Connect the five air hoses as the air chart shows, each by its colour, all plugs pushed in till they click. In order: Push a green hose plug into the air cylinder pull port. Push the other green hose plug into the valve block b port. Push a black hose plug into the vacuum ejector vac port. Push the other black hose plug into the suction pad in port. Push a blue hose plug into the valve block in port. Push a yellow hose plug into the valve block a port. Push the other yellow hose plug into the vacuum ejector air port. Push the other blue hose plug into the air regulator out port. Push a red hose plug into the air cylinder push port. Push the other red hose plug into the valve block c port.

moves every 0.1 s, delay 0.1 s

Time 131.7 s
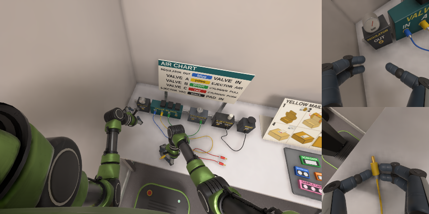C557 R504744313459591495457485589013t500485628i512516631m488516630e546656257 L458716375506570571574545449041t500529630i512472630m488472631e448660258

Ri500495500
R500502499t500499501i500498500m500501501
Rt500506496i500494496m500495498
R500501499t500514490i500487492m500489494
R501496499t500520484i500483488m500484491
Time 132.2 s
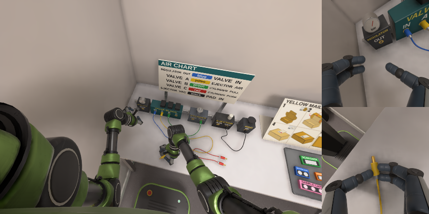C557 R504744313458591496457485589007t500488628i512512631m488513630e546656257 L458716375506570571574545449041t500529630i512472630m488472631e448660258

R502490499501501500500t500518486
R505481502504506499500t500516488i500483489
R508474505508512498500t500513492i500486491m500487493
R516472510513521498500t500512493i500487492m500488494
R523473514517529498500t500513492i500486491m500488493
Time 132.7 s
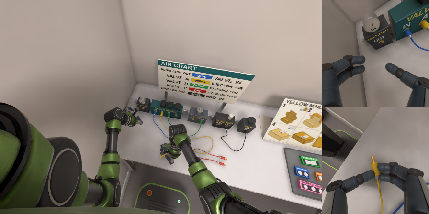C557 R506738314460591503464481591005t500490626i512513631m488512630e548657252 L458716374506570571574544449041t500529630i512472630m488472631e448660258

R530477517519534499500
R536480519519537500500t500515490i500484490m500486492
R540484520519538502500t500516488i500482488m500484490
R543486520518539504500t500517487
R546488521515539506500
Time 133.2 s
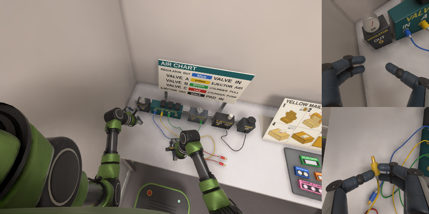C557 R517730322470587538502461592005t500490626i512513631m488512630e554660235 L458716375506570571574544449041t500529630i512472630m488472631e448660258

R549489521512539507500
R552491521508539509500
R554492521504539511500
R555493520501539513500
R556494519498539514500t500514491i500484490m500486492
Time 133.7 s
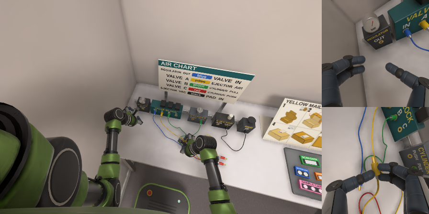C557 R539726332491578562555452568005t500490626i512513631m488512630e555660224 L458716375506570571574545449041t500529630i512472630m488472631e448660258

R557496517497538514500t500513492i500485491m500487493
R557498516496538515500t500512493i500486492m500488493
R557499514496538516500
R557501513497538516500
R558502512498537517500
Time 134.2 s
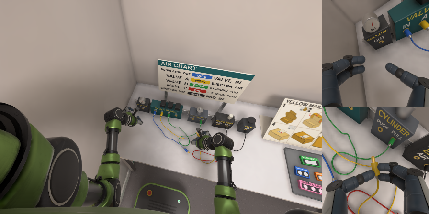C557 R561725339506580559590470531005t500490626i512513632m488512630e554660228 L458716375506570571574545449041t500529630i512472630m488472631e448660258

R558504513501537517500
R558508514503536517500
R556511517506535516500t500513492i500486491m500487493
R548515519508531514500t500515490i500484490m500486492
R539518520508526511500t500517488i500482488m500484490
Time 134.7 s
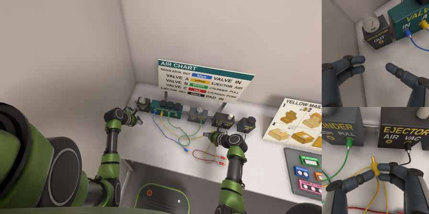C557 R584728345515582556598493483005t500490626i512513632m488512630e556660234 L458716375506570571574545449041t500529630i512472630m488472631e448660258

R526517518506517507500t500517487m500483489
R516514514504509504500
R508509509
Rt500515490i500484489m500486491
R501501501t500512493i500486492m500488493
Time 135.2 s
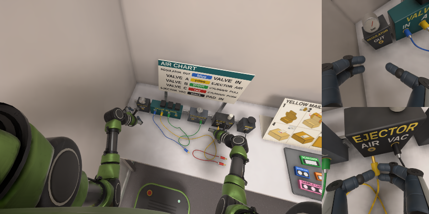C557 R593734351519579558593503465005t500491626i512513632m488512630e560659241 L458716374506570571574545449041t500529630i512472630m488472631e448660258

hold
hold
R500499502493500502500
R500498504485500504500
R501497506480500505500
R501498506478501505500
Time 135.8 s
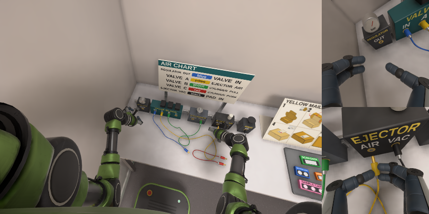C557 R593734352518583553593503464005t500490626i512512632m488512630e561659244 L458716375506570571574545449041t500529630i512472630m488472631e448660258

R502498506481501504500t500514491i500485490m500486492
R501498506485501504500t500513492i500485491m500487493
R501498506490500502500
R501498506t500512492i500486491m500488493
R501499505
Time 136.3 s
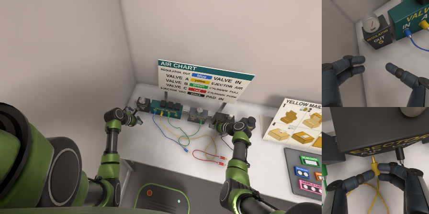C557 R594734354513594532593500463005t500490626i512512632m488512631e566656255 L458716374506570571574545449041t500529630i512472630m488472631e448660258

R501499504
R501500503
R501500503
R501500503
R501500502
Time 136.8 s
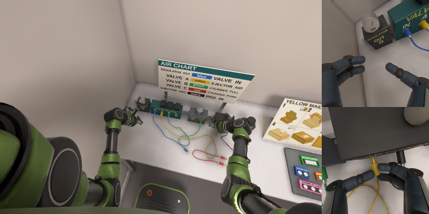C557 R594734355512595530593499464005t500490626i512512632m488512631e568655258 L458716374506570571574545449041t500529630i512472630m488472631e448660258

Rt500514491i500484490m500486492
Rt500516489i500483489m500485491
Rt500518487i500481487m500483489
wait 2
R501499503500500501500
R502498505500501501500
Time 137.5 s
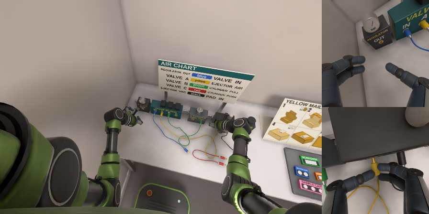C557 R594734356512595530593499464005t500490626i512513632m488512631e568655259 L458716375506570571574545449041t500529630i512472630m488472631e448660258

R503498508
R503497510
R504497512
R505496513
R506495515
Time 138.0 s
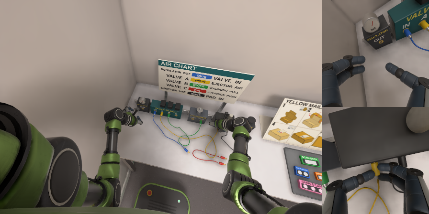C557 R595734358511595529593500463005t500491626i512513632m488512631e569654261 L458716375506570571574545449041t500529630i512472630m488472631e448660259

R507494517
R506495515
hold
hold
hold
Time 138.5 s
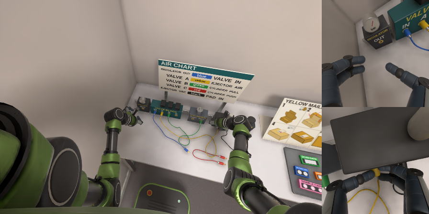C557 R595734360511595529593500463005t500491626i512513632m488513631e571653265 L458715375506570571574545450041t500529630i512472630m488472631e449660260

hold
R503497506t500515490i500484489m500485491 L507502497
R501498500t500502497i500496495m500497496 L515503492500502501500
R500497498t500486502i500510498m500510499 L527505484498507504500
R499495497502500499500t500480504i500515499m500515500 L536505478496513506500
R498493494506498498500t500478505i500517501m500517501 L545506471495521508500
